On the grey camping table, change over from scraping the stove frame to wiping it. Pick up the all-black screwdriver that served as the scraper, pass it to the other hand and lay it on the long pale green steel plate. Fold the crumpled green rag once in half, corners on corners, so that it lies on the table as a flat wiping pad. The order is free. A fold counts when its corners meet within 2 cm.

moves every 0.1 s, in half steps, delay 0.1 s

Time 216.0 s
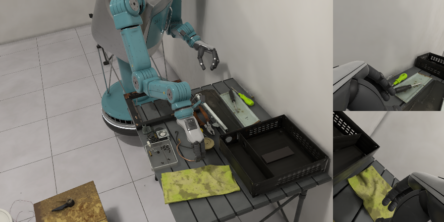C538 R504709454502600491528491404025t515527624i521566625m504567625e458684539 L525701581493561421401505513020t515471624i521436625m504436625e489697690

R466494501516504503500t500484500i500516500m500516500
R456494504522506504500t500483500i500517500m500517500
R450492502525508506500
R446494503525508506500
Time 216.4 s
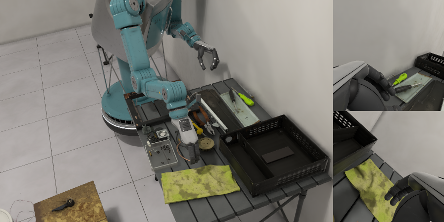C538 R496708455500600504524504403063t515509625i521586625m504586625e456682535 L525701581493561421401505513020t515471624i521436625m504436625e489697690

R448494502527508506500
R448494504527508506500
R448492504527508506500
R450494502525508506500
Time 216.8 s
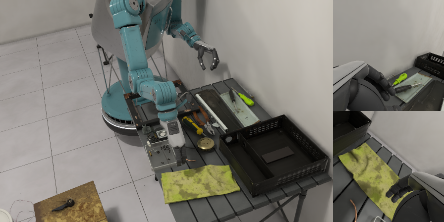C538 R486707457497598521519521404070t515505624i521589625m504589625e454679531 L525701581493561421401505513020t515471624i521436625m504436625e489697690

R456500502520506504500
R466508501516504505500
R480518502510502503500
R492524501
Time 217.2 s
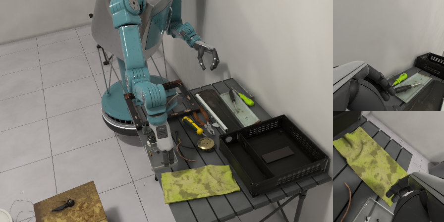C538 R477707458495593535514536408070t515504624i521589625m504589625e452675527 L525701581493561421401505513020t515471624i521436625m504436625e489697690

R498528500
R500526500
R500522500
R500514500
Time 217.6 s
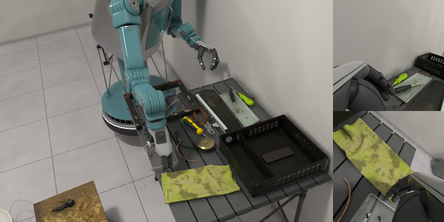C538 R476712458494593537513538408070t515504624i521589625m504589625e451676527 L525701581493561421401505513020t515471624i521436625m504436625e489697690

R500508500
hold
hold
hold
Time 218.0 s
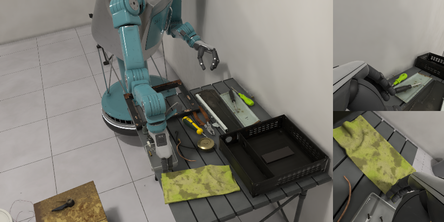C538 R476714458494593537513537408070t515504624i521589625m504589625e451677528 L525701581493561421401505513020t515471624i521436625m504436625e489697690

R499506506
R499514512
R499516512
R499516508
hold
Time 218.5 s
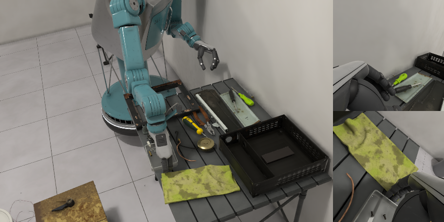C538 R476716460494593537513537408070t515504624i521589625m504589625e451678530 L525701581493561421401505513020t515471624i521436625m504436625e489697690

R500506500
R501504494
R501502490
R501502488
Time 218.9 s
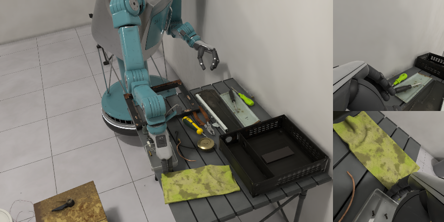C538 R476717460494593537513537408069t515504624i521588625m504589625e451679530 L525701581493561421401505513020t515471624i521436625m504436625e489697690

R501500486
R501500486i500503500
R503498488
R503496488i500503500
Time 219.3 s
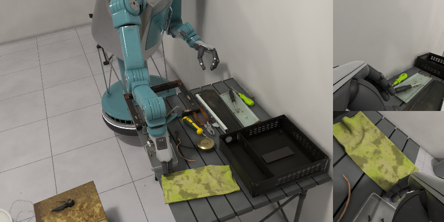C538 R476717457494593537513537408069t515504624i521588625m504589625e451677528 L525701581493561421401505513020t515471624i521436625m504436625e489697690

R501496488
R501498488i500499500
R501500488i500499500
R501500488
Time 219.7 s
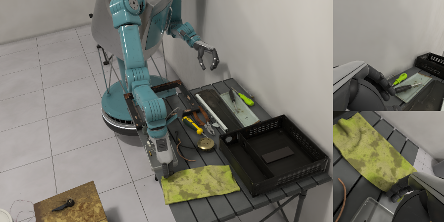C538 R476717454494593537513538408070t515504624i521590625m504589625e452674526 L525701581493561421401505513020t515471624i521436625m504436625e489697690

R501498492
R501498494
hold
hold
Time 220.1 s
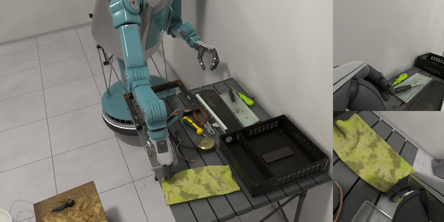C538 R476717453494593537513538408070t515504624i521590625m504589625e453673524 L525701581493561421401505513020t515471624i521436625m504436625e489697690

hold
R500498500
R500496498
R499496494
R501498490
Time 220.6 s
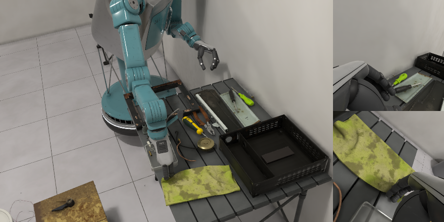C538 R476716452494593537513537408070t515504624i521590625m504589625e453673524 L525701581493561421401505513020t515471624i521436625m504436625e489697690

R501500488
R501500490
R501500490
R501502490
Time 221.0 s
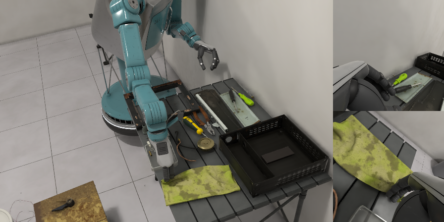C538 R477716450494593537513538408070t515504624i521590625m504589625e453670522 L525701581493561421401505513020t515471624i521436625m504436625e489697690

hold
hold
hold
R500496500
R502492498
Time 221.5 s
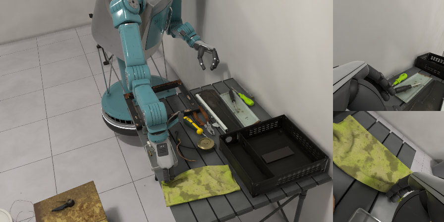C538 R477716449494593537513537408070t515504624i521590625m504589625e454669521 L525701581493561421401505513020t515471624i521436625m504436625e489697690

R502488496
R500490496
R500496496
R500504496
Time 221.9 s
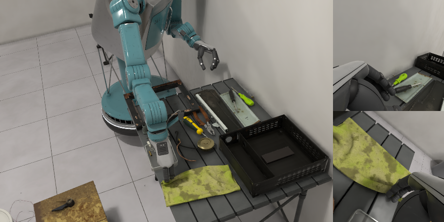C538 R477714448494593537513537408070t515504624i521590625m504589625e454668520 L525701581493561421401505513020t515471624i521436625m504436625e489697690

R500512498
R500512500
R500508500
R500504500
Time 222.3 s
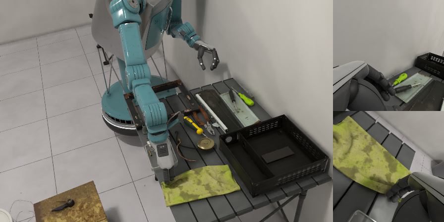C538 R477716448494593537513537408070t515504624i521590625m504589625e454668520 L525701581493561421401505513020t515471624i521436625m504436625e489697690

hold
hold
R500500502
R501500506
R499498510
